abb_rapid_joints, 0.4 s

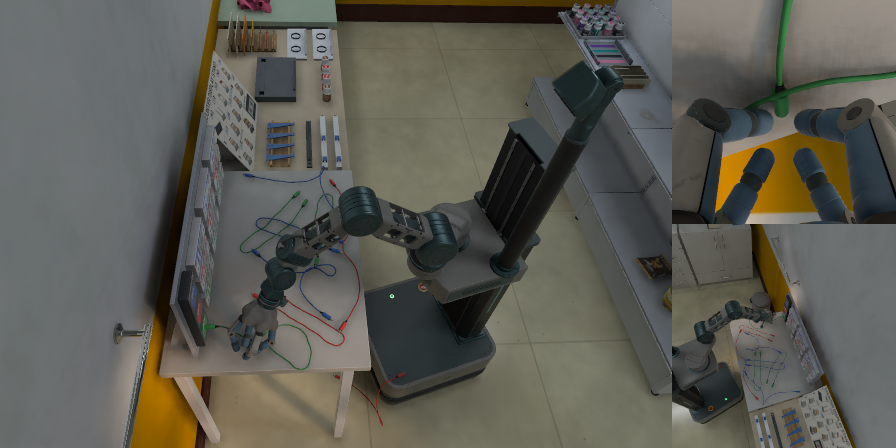R joints -40 50 48 93 -24 10 -77, 741 142 836, 51 32 -80, 11 90 43, 33, tips 0 -26 157, 25 0 157, 0 26 158, -26 0 158. Torso joints 578. Base. Camera 750 764 2189, -23 -57 -79, -94 33 4
MoveAbsJ [-39.8,50.4,47.7,93.1,-24.3,9.6,-76.7], vmax, fine, tool0;
g_MoveTo 32.7;
Set_thumb [0.0,-25.8,157.5];
Set_index [25.5,0.0,157.2];
Set_middle [0.0,25.8,157.8];
Set_ring [-25.6,0.0,157.6];
Set_torso [577.8];
Set_base [0.0,0.0,0.0];

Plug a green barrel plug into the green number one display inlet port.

MoveAbsJ [-40.4,52.8,47.2,97.3,-25.0,6.5,-79.8], vmax, fine, tool0;
g_MoveTo 33.0;
Set_index [25.6,0.0,156.9];
Set_middle [0.0,26.1,157.8];
Set_ring [-26.2,0.0,157.5];
